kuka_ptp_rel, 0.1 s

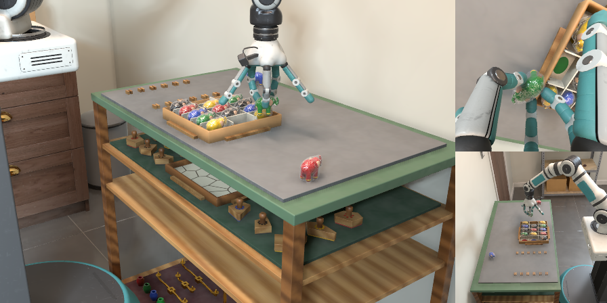R joints 37 42 90 0 48 -93, 534 -359 107, 0 -1 -100, 55 83 0, 31, tips 0 -24 147, 104 -34 137, 14 18 146, -13 19 147, -107 -35 134. Torso joints 679. Base. Camera -307 -1413 522, 53 76 -38, 82 -57 0

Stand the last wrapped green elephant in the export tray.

PTP_REL {A1 -0.79, A2 -1.88, A3 3.51, A4 -0.10, A5 -1.73, A6 -8.73}
GRIP(15.7)
